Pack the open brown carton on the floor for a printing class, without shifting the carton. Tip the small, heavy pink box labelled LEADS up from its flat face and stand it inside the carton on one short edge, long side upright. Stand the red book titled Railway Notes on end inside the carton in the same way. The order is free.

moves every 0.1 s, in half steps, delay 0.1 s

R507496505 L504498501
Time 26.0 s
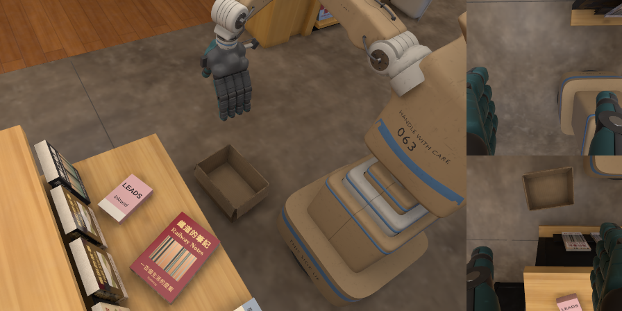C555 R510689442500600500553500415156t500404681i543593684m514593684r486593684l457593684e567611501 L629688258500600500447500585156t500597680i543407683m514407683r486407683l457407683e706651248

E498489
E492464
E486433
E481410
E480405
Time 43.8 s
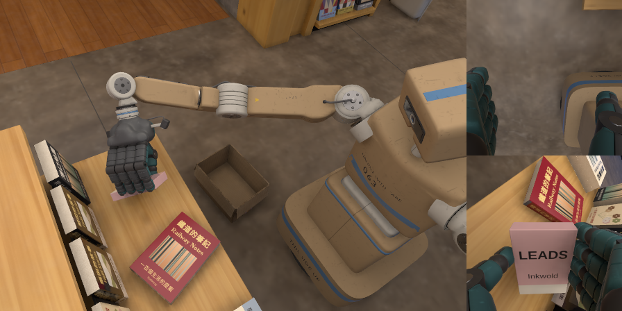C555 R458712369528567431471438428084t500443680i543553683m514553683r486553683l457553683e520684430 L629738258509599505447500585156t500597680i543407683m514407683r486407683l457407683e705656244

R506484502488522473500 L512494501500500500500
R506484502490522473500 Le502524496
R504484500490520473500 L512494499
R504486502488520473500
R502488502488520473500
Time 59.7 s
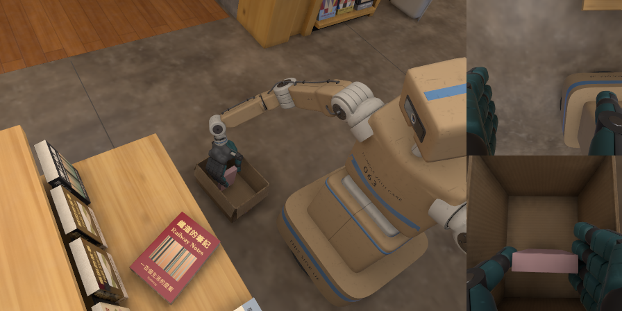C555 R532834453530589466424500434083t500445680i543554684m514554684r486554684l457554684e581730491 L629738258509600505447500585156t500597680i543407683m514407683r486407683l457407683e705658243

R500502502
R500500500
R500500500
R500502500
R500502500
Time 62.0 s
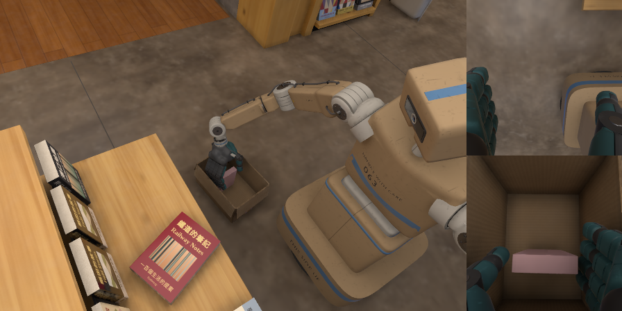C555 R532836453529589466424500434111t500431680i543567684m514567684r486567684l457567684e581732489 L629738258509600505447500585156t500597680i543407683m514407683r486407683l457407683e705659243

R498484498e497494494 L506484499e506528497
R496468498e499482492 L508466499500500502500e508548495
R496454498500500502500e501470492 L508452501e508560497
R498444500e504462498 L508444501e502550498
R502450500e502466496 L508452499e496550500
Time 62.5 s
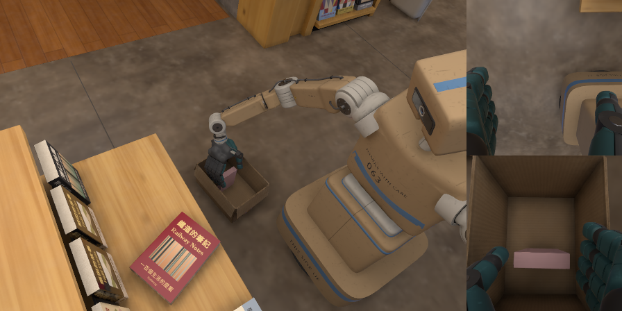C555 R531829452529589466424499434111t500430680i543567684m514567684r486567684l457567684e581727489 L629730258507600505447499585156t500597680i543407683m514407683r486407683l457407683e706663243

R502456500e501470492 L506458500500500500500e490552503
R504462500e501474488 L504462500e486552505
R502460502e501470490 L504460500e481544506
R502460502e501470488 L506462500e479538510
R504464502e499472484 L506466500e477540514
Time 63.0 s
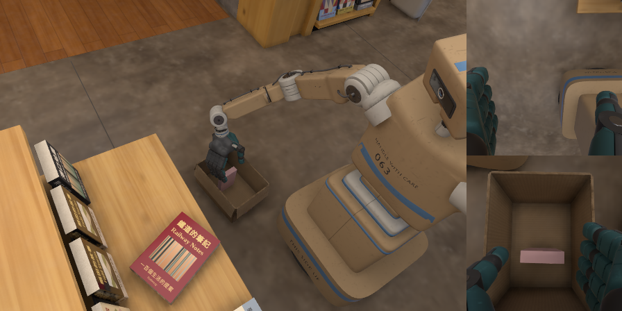C555 R531817452528590466424499435111t500430680i543567684m514567684r486567684l457567684e583717489 L629719258507600505447499585156t500597680i543407683m514407683r486407683l457407683e705670244

R506474502500500498500e498478478 L504476500500500498500e477544516
L504492500
R502498500
hold
hold
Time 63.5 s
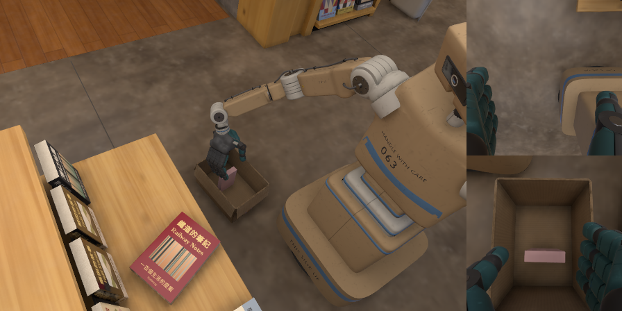C555 R532814453530589466424500435111t500430680i543567684m514567684r486567684l457567684e583713486 L629716258508600506447500585156t500597680i543407683m514407683r486407683l457407683e703675247

hold
R500482500t500499500
R500468498t500497500i500503500m500503500r500503500l500503500
R499444494502502500500
R495424486504506500500t500497500
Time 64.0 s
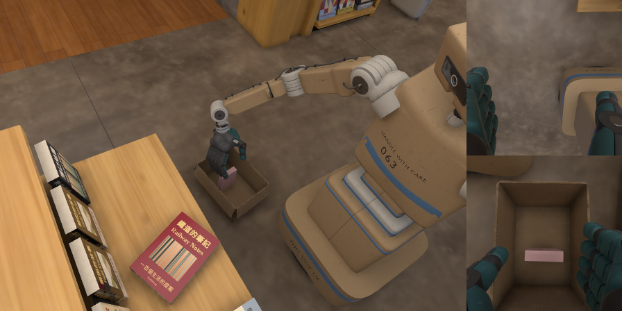C555 R532809452529589466424500435114t500429680i543568684m514568684r486568684l457568684e584711488 L629715258508600505447500585156t500597680i543407683m514407683r486407683l457407683e703675246

R492410471506510500500t500495500i500504500m500504500r500504500l500504500
R492406457506512499500t500496500i500503500m500503500r500503500l500503500
R489406445506514499500t500494500i500506500m500506500r500506500l500506500
R487408439508516499500t500496500i500503500m500503500r500503500l500503500
R489412433508520499500t500494500i500506500m500506500r500506500l500506500
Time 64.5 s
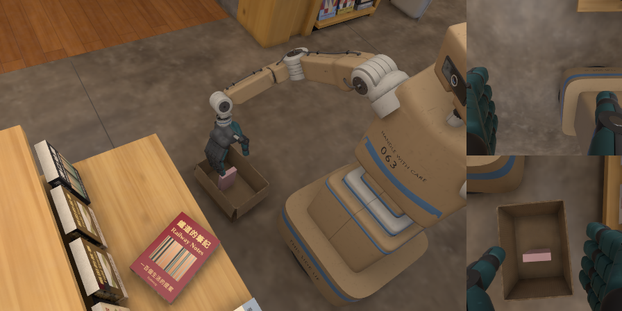C555 R529786442525592470417504444124t500424681i543574684m514574684r486574684l457574684e583699498 L630715258508600505447500585156t500597680i543407683m514407683r486407683l457407683e702675246

R490414429506520500500t500496500i500503500m500503500r500503500l500503500
R490418427504520500500t500494500i500506500m500506500r500506500l500506500
R490420425504522500500t500496500i500503500m500503500r500503500l500503500
R492420425502522500500t500494500i500505500m500505500r500505500l500505500
R492420425502522502500t500496500
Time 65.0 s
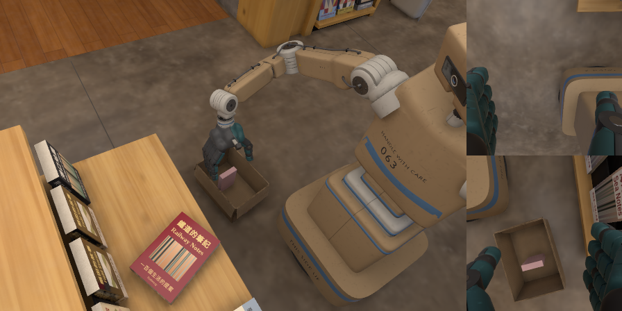C555 R526764422518594472408506463138t500417681i543580684m514580684r486580684l457580684e575692498 L629715258508600505447500585156t500597680i543407683m514407683r486407683l457407683e702675246

R492422425500522502500t500495500i500505500m500505500r500505500l500505500
R490424423498524504500
R486426423498524504500t500495500i500505500m500505500r500505500l500505500
R482428424498522504500t500497500i500503500m500503500r500503500l500503500
R478430424496522506500t500494500i500505500m500505500r500505500l500505500
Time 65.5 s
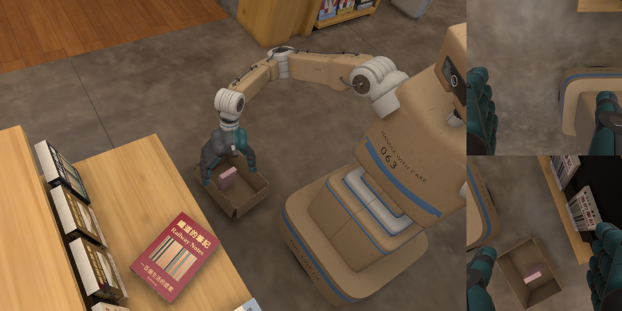C555 R522743401508595469401503485151t500410680i543587684m514587684r486587684l457587684e565693490 L630715258508600505447500585156t500597680i543407683m514407683r486407683l457407683e703675246

R474432422494524505500t500497500i500502500m500502500r500502500l500502500
R468438421494524505500t500497501i500504500m500504500r500504500l500504500
R460444420494524505500t500497500 L502496500
R455450418494524505500
R453456418494524503500
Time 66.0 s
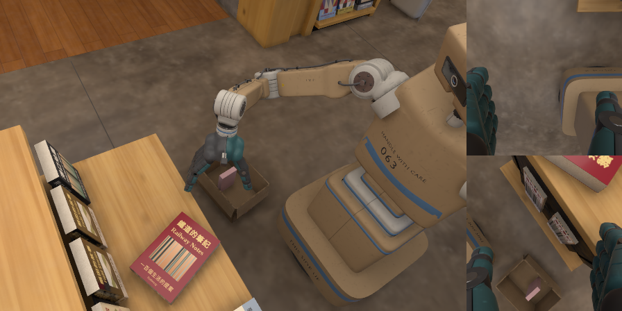C555 R512727379495593464400498509156t500404680i543593684m514593684r486593684l457593684e554701470 L629715258508600505447500585156t500597680i543407683m514407683r486407683l457407683e703675246

R451464416496524502500
R449470413498524500500
R449478412498524498500
R451486410500524498500
R454494406504524496500
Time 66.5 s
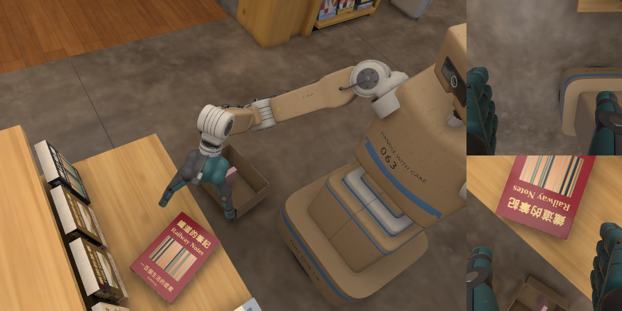C555 R497719355488592464405501532156t500403680i543593684m514593684r486593684l457593684e546706436 L629715258508600505447500585156t500597680i543407683m514407683r486407683l457407683e703675246

R456498404508524497500
R460502402512524497500
R464506403514524497500
R469506411514522501500
R474504426516520503500
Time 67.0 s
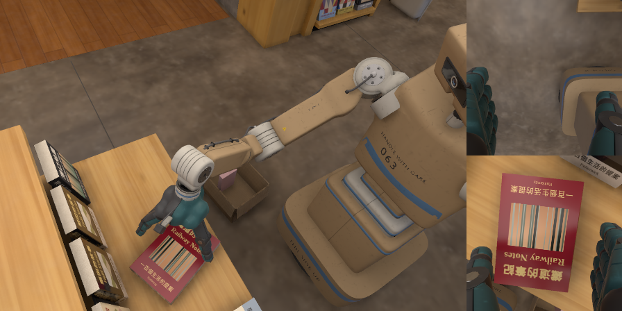C555 R486719328488596476415502552156t500403680i543593684m514593684r486593684l457593684e545695400 L629716258508600505447500585156t500597680i543407683m514407683r486407683l457407683e703674246

R480502448512514505500
R489500469508510505500
R495500492
R498498502
R500500504
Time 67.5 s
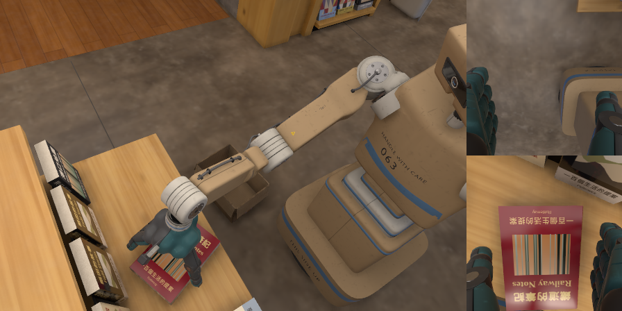C555 R482720317485598487420496560156t500403680i543593684m514593684r486593684l457593684e546682383 L629715258508600505447500585156t500597680i543407683m514407683r486407683l457407683e703674246

hold
hold
R504500504502500498500
R504504504504500496500
R504504502504498494500
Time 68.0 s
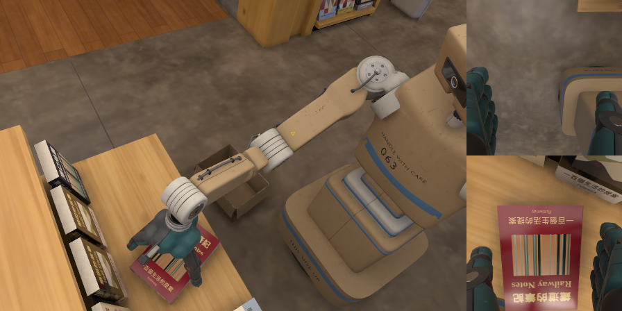C555 R482721318485598487420496560156t500403680i543593684m514593684r486593684l457593684e546682383 L629715258508600505447500585156t500597680i543407683m514407683r486407683l457407683e703674246

R504504502504498494500
R504504502504500496500
R506506502502500496500
R504506502
R502506504
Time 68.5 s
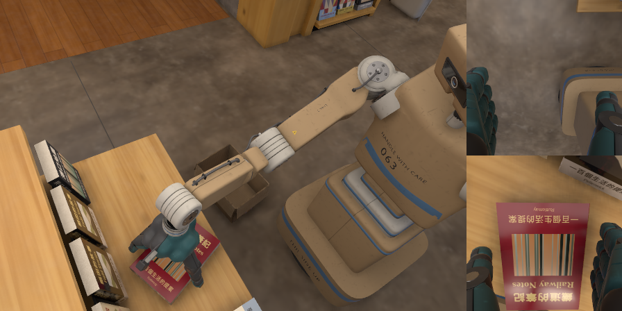C555 R483723317490599491420497559156t500403680i543593684m514593684r486593684l457593684e546678381 L629715258508600505447500585156t500597680i543407683m514407683r486407683l457407683e703674246

R504506504502500500500
R504506504
R502506502
R502508504
R504506504
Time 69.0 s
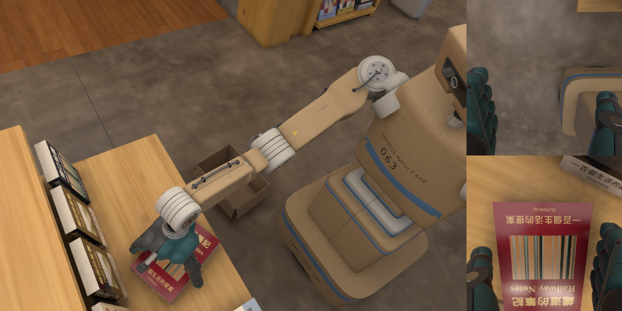C555 R482726317490599492420497559156t500403680i543593684m514593684r486593684l457593684e546678381 L629715258508600505447500585156t500597680i543407683m514407683r486407683l457407683e703674246

R502506504t500503500i500497500m500497500r500497500l500497500
R502506502t500509500i500492500m500492500r500492500l500492500
R502506502t500512500i500489500m500489500r500489500l500489500
Rt500511499i500489499m500489499r500489499l500489499
R502500504t500505500i500502499m500502499r500502499l500502499
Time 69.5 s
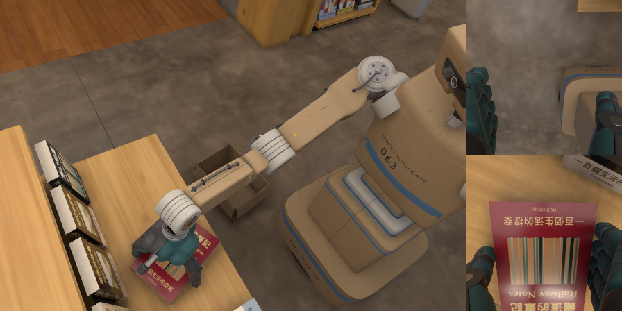C555 R482729317490599492420497559147t500411681i543584684m514584684r486584684l457584684e547680381 L629715258508600505447500585156t500597680i543407683m514407683r486407683l457407683e703674246

Rt500507503i500501501m500501501r500501501l500501501
R504498504t500516507i500497503m500497503r500497503l500497503
Rt500522507i500492503m500492503r500492503l500491503
Rl500491503
Rt500522504i500490502m500490502r500490502l500489502
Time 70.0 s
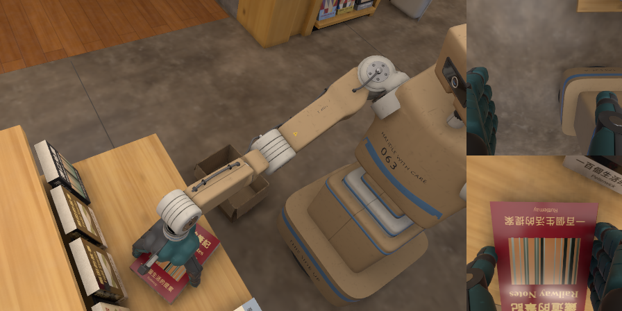C555 R483729317490599492419497559145t500414682i543585684m514585684r486585684l457585684e547680381 L630715258508600505447500585156t500597680i543407683m514407683r486407683l457407683e703674246

hold
R500498506
R499488508500502502500
R495476510498506506500
R487456515493512515500
R482440521490516525500
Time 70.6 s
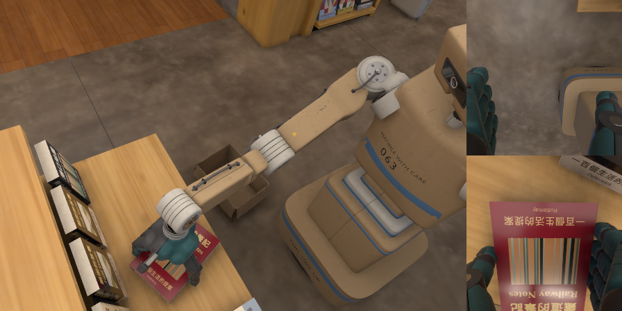C555 R482728318488599492421496561144t500414681i543584684m514584684r486584684l457584684e547681382 L629716258508600505447500585156t500597680i543407683m514407683r486407683l457407683e703674246

R482438527490518529500
R484444527490518529500
R486452527490518529500
R486458525490516529500
R488462523490516529500
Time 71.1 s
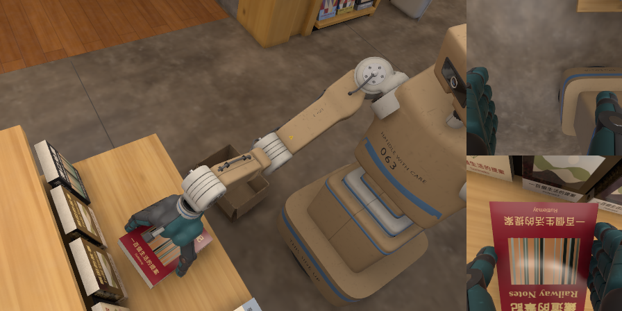C555 R477714325460591485435484575144t500414681i543584684m514584684r486584684l457584684e550695389 L629715258508600505447500585156t500597680i543407683m514407683r486407683l457407683e703674246

R488464523488516529500
R490466523487516531500
R490468525487516531500
R490472525488516529500
R488476525488516529500
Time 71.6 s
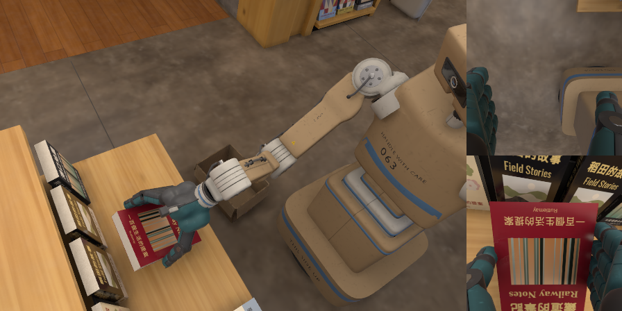C555 R473705331434573483454477586144t500414681i543584684m514584684r486584684l457584684e557707394 L629715258508600505447500585156t500597680i543407683m514407683r486407683l457407683e703674246

R488478527487516531500
R490480529487516531500
R489484531485516531500
R489486533485516531500
R491488535488516529500
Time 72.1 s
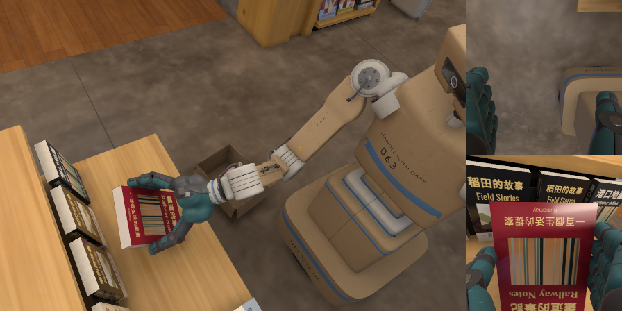C555 R469700339414549487475479594144t500414681i543584684m514584684r486584684l457584684e568718397 L629715258508600505447500585156t500597680i543407683m514407683r486407683l457407683e703674246

R491490537487516531500
R493496540485516531500
R493502540485516531500
R495506542487514533500
R496510544487512533500t500523505m500492502r500492502
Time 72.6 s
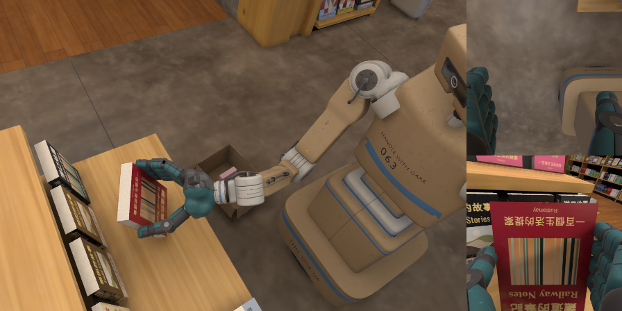C555 R466699349402521497495488599144t500414681i543584684m514584684r486584684l457584684e580727402 L629715258508600505447500585156t500597680i543407683m514407683r486407683l457407683e703674246

R496518546487512533500
R496520546487512531500
R497520538492508525500
R500510526496506520500
R501502514
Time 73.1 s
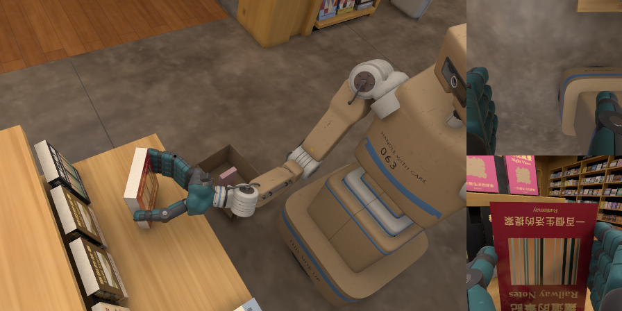C555 R465704361401492507507499600144t500414681i543584684m514584684r486584684l457584684e589733410 L629715258508600505447500585156t500597680i543407683m514407683r486407683l457407683e703674246

R500498506500502502500
hold
hold
hold
R500500502
R500504502
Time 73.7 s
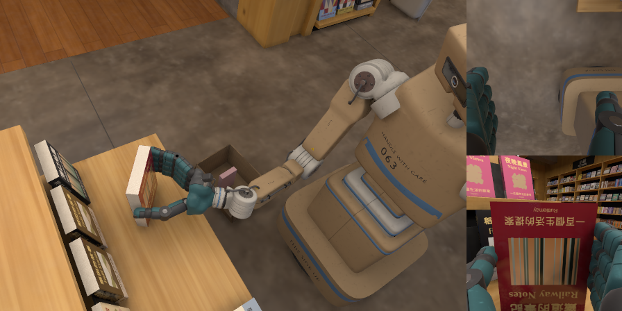C555 R465705362401488508508501600144t500414681i543584684m514584684r486584684l457584684e589733411 L629715258508600505447500585156t500597680i543407683m514407683r486407683l457407683e703675246

R500508502
R500494502
hold
hold
hold
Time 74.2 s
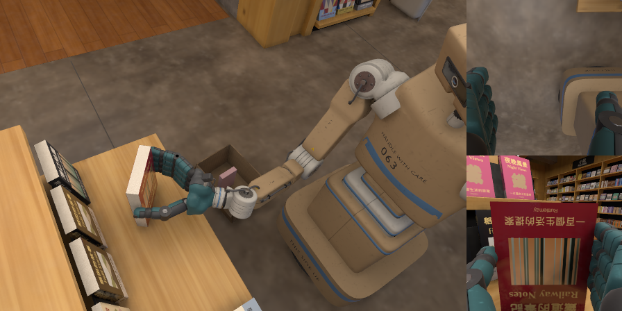C555 R465705362401488508508501600144t500414681i543584684m514584684r486584684l457584684e589733411 L629716258508600505447500585156t500597680i543407683m514407683r486407683l457407683e702675246

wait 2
R500498502t500513503i500494501m500495501r500495501l500493501
Rt500502500i500499500m500499500r500499500l500499500
Rt500499500i500501500m500501500r500501500l500501500
Rt500499500i500501500m500501500r500501500l500501500
R500496502t500498501i500502501m500502501r500502501l500502501
R502492502t500498501i500502501m500502501r500502501l500502501
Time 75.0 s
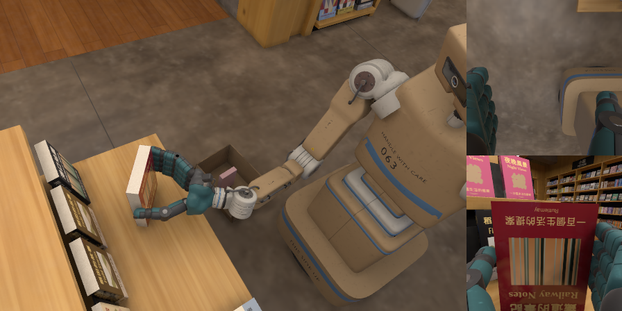C555 R465705362401488509509500600148t500412680i543586684m514586684r486586684l457586684e589733411 L629715258508600505447500585156t500597680i543407683m514407683r486407683l457407683e702675246

R510486501t500494501i500504501m500504501r500504501l500504501
R520482502t500496500i500502500m500503500r500503500l500503500
R534470501500498498500t500496499i500503499m500503499r500503499l500503499
R542460503502494496500t500501499i500499499m500499499r500499499l500499499
R527458516509488491500t500504499i500497499m500497499r500497499l500497499
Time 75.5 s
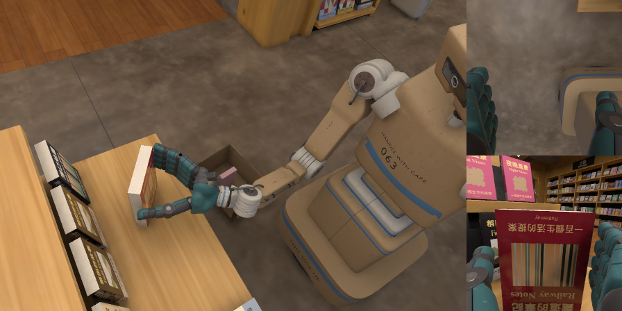C555 R469701362401489508508500600156t500407681i543590684m514590684r486590684l457590684e593734410 L629715258508600505447500585156t500597680i543407683m514407683r486407683l457407683e702675246

R506460529513482483500t500507500i500493500m500493500r500493500l500493500
R491460535518478481500t500511500i500489500m500489500r500489500l500489500
R487462533520476482500t500502500i500499500m500499500r500499500l500499500 L502496502
R484466527522476482500t500509503i500497501m500497501r500497501l500497501
R482468519521476484500t500502500i500497500m500497500r500497500l500497500
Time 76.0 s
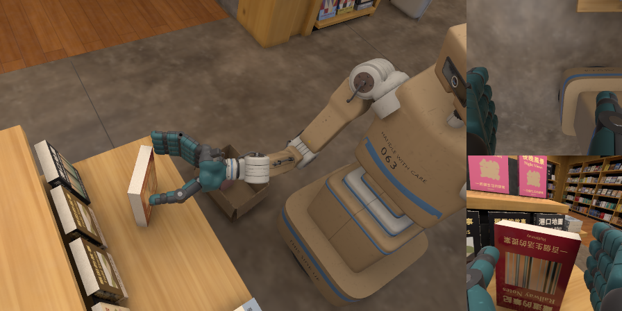C555 R471692368400503491490486599141t500415681i543581684m514581684r486581684l457581684e586734424 L629715258508600505447500585156t500597680i543407683m514407683r486407683l457407683e702675246

R483470515521476484500t500508499i500490500m500490500r500490500l500490500
R483472511522478482500t500507498i500490499m500490499r500490499l500490499
R483472509522478482500t500508498i500490499m500490499r500490499l500490499
R485474507522478480500t500509499i500490499m500490499r500490499l500490499
R488474505520478480500t500511500i500488500m500488500r500488500l500488500
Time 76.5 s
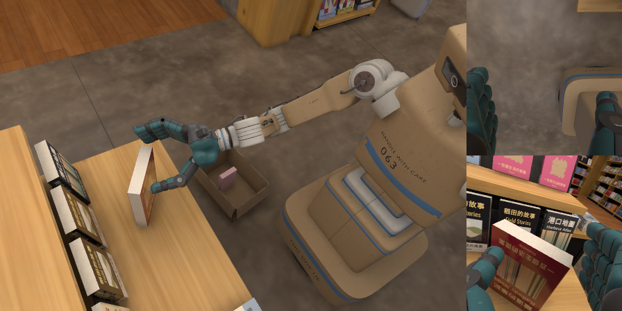C555 R467685371407523472466470589122t500424681i543571684m514571684r486571684l457571684e562719446 L629716258508600505447500585156t500597680i543407683m514407683r486407683l457407683e703675246

R490476503518478479500t500512500i500488500m500488500r500488500l500488500
R492478503518478477500t500512500i500487500m500487500r500487500l500487500
R492480505518478475500t500512500i500488500m500488500r500488500l500488500
R492480503516476475500t500512500i500488500m500488500r500488500l500488500
R494482503516476477500t500512500i500488500m500488500r500488500l500488500
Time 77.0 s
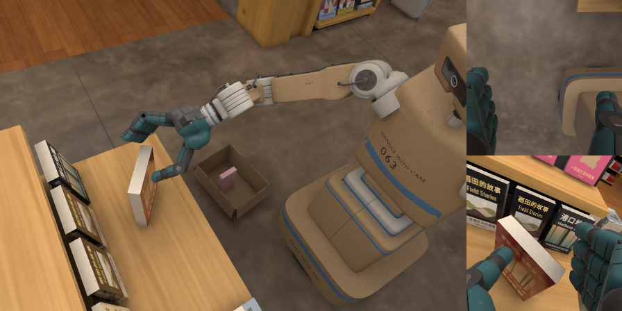C555 R464681371421547460442464573090t500438680i543554683m514554683r486554683l457554683e545697458 L629715258508600505447500585156t500597680i543407683m514407683r486407683l457407683e703675246

R494482503514476477500t500512500i500495500m500495500r500495500l500495500
R494482503512476477500t500511500i500495500m500495500r500495500l500495500
R494482503510476477500t500505500
R496484504510474477500t500510498i500493499m500493499r500493499l500493499
R496484504510472479500t500504500i500498500m500498500r500498500l500498500
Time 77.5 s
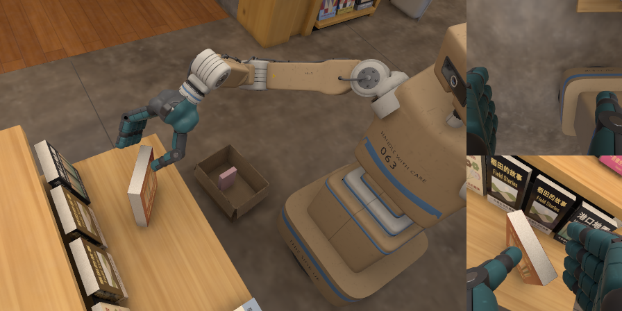C555 R462678371444568453420471552065t500452681i543543684m514543684r486543684l457543684e537681457 L629715258508600505447500585156t500597680i543407683m514407683r486407683l457407683e703675246

R494484503508472479500t500506499i500498500m500498500r500498500l500498500
R494486501508474481500t500500501i500502500m500502500r500502500l500502500
R496488502508472481500i500501500m500501500r500501500l500501500
R496488502508472481500
R496490500508474481500t500499500
